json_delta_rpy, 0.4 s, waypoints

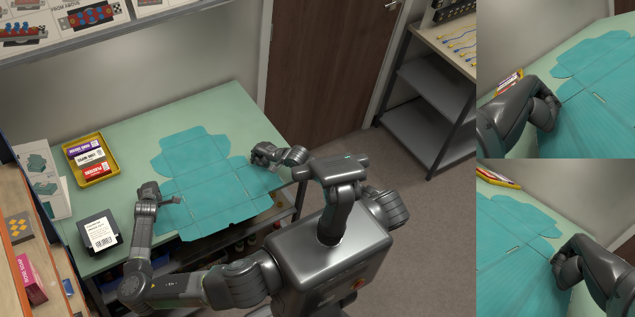R 571 -141 871, 29 28 -92, 92 19 34, 0, tips 21 44 80, 17 50 125, 6 44 74, -10 40 66, -22 38 60. L 592 248 872, 21 -26 -94, -94 20 -27, 0, tips 21 -44 80, 17 -46 124, 6 -43 74, -10 -40 66, -22 -39 60. Base. Camera -407 494 2360, 54 -31 -78, -48 -88 2

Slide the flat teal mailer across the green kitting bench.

{"right": {"position": {"x": -48.0, "y": -42.3, "z": -4.5}, "rotation": {"roll": -0.2, "pitch": 0.5, "yaw": 0.0}, "thumb": {"thumb_x": 0.0, "thumb_y": 0.1, "thumb_z": 0.0}, "index": {"index_x": 0.7, "index_y": -5.1, "index_z": -1.4}, "middle": {"middle_x": 0.0, "middle_y": 0.0, "middle_z": -0.1}, "ring": {"ring_x": 0.0, "ring_y": 0.0, "ring_z": -0.1}, "little": {"little_x": -0.1, "little_y": 0.2, "little_z": 0.5}}, "left": {"position": {"x": -41.0, "y": -42.5, "z": 1.8}, "rotation": {"roll": -0.1, "pitch": 0.3, "yaw": 0.0}, "thumb": {"thumb_x": 0.7, "thumb_y": 0.2, "thumb_z": -0.2}, "index": {"index_x": -1.1, "index_y": -0.6, "index_z": 0.5}, "middle": {"middle_x": -0.2, "middle_y": 0.2, "middle_z": 0.6}, "ring": {"ring_x": 0.0, "ring_y": 0.0, "ring_z": -0.1}, "little": {"little_x": 0.0, "little_y": 0.0, "little_z": -0.1}}}
